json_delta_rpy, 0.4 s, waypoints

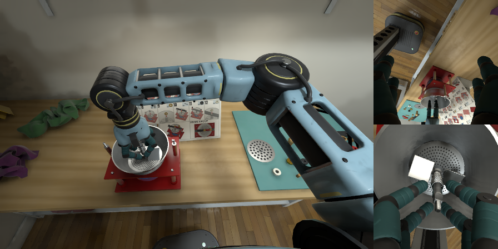R 382 88 1021, -1 -1 -100, 26 -96 0, 23, tips 19 -18 131, 19 21 131, -19 11 131, -19 -11 131. L 248 473 1161, 8 -22 -97, 93 36 0, 112, tips 19 66 131, 19 -66 131, -19 -66 131, -19 66 131. Base. Camera 129 -10 1411, 64 -11 -76, -16 -99 0

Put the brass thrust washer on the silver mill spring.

{"right": {"position": {"x": -0.5, "y": -0.2, "z": 73.5}, "grip": 0.34, "thumb": {"thumb_x": 0.0, "thumb_y": -9.4, "thumb_z": 0.0}, "index": {"index_x": 0.0, "index_y": 5.6, "index_z": 0.1}, "middle": {"middle_x": 0.0, "middle_y": 16.0, "middle_z": 0.0}, "ring": {"ring_x": 0.0, "ring_y": -15.1, "ring_z": -0.1}}, "left": {"position": {"x": -0.1, "y": 0.2, "z": 0.0}}, "base": {"forward": 0.0, "left": 0.1, "turn_left": 0.0}}
